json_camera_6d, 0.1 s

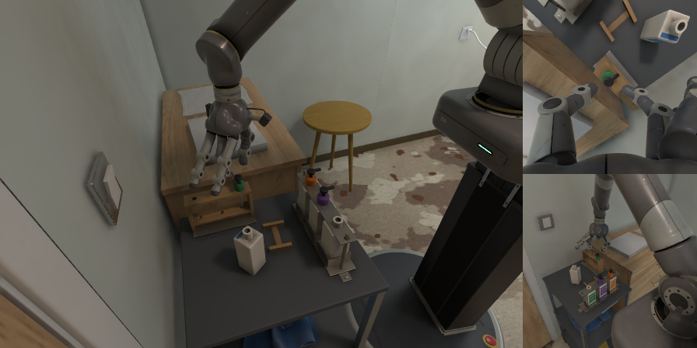R -65 -25 716, 5 82 57, -49 52 -70, 42, tips 0 -33 176, 30 125 157, 0 32 178, -30 125 157. Base. Camera 1461, -7 -78 -62
{"arm": {"position": [-0.065, -0.025, 0.716], "rotation": [0.871, 0.246, -0.425, -0.489, 0.517, -0.702], "gripper": 0.042, "thumb": [0.000, -0.033, 0.176], "index": [0.030, 0.125, 0.157], "middle": [0.000, 0.032, 0.178], "ring": [-0.030, 0.125, 0.157]}, "base": [0.000, 0.000, 0.000]}

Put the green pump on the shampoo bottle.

{"arm": {"position": [-0.066, -0.021, 0.719], "rotation": [0.883, 0.240, -0.404, -0.469, 0.517, -0.716], "gripper": 0.042, "thumb": [0.000, -0.033, 0.176], "index": [0.030, 0.125, 0.157], "middle": [0.000, 0.032, 0.178], "ring": [-0.030, 0.125, 0.157]}, "base": [0.000, 0.000, 0.000]}
